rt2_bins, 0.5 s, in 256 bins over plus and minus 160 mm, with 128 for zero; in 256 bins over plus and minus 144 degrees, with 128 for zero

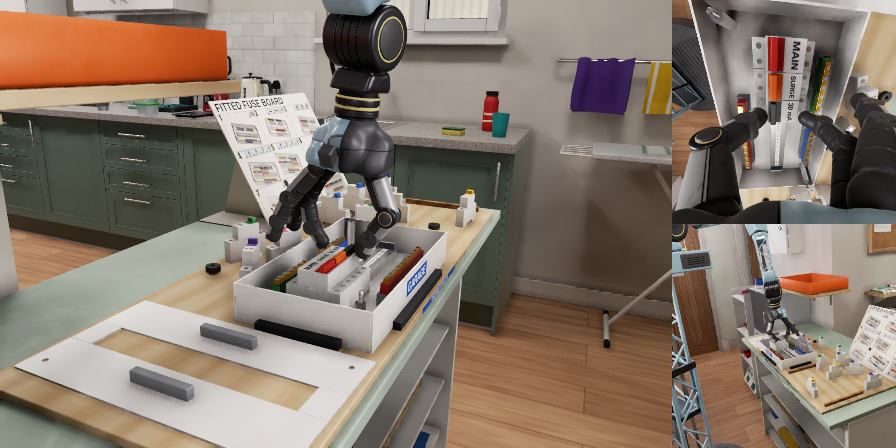R 522 -182 106, 8 -5 -100, 88 -47 9, 42, tips 0 -35 176, 30 95 176, 0 30 178, -30 94 176. Camera 584 564 352, -7 -96 -29, -100 7 2

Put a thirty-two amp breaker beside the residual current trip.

0 107 42 144 128 129 128 139 128 117 128 128 144 118 128 140 128 128 147 117
